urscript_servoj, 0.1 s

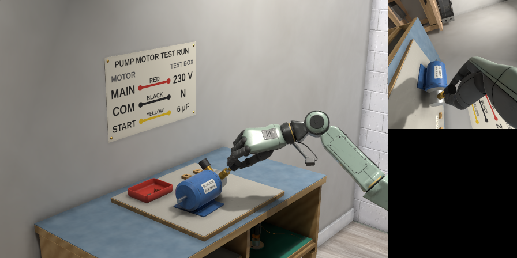R joints 10 -2 130 34 -66 -69, 605 21 144, 69 -14 -71, 52 78 36, 13, tips 20 34 148, 21 77 150, 8 55 76, -14 51 68. Torso joints 609. Base. Camera 37 1484 751, 42 -86 -30, -90 -44 0
servoj([0.1746, -0.0343, 2.2611, 0.5880, -1.1464, -1.1985])
rq_move(227)
set_thumb([0.020, 0.034, 0.148])
set_index([0.021, 0.077, 0.150])
set_middle([0.008, 0.055, 0.076])
set_ring([-0.014, 0.051, 0.068])
set_torso([0.609])
set_base([0.000, 0.000, 0.0000])

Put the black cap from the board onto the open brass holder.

servoj([0.1770, -0.0297, 2.2448, 0.5968, -1.1399, -1.2099])
rq_move(255)
set_thumb([0.020, 0.042, 0.146])
set_index([0.022, 0.069, 0.147])
set_middle([0.008, 0.054, 0.076])
set_base([0.000, 0.000, 0.0002])
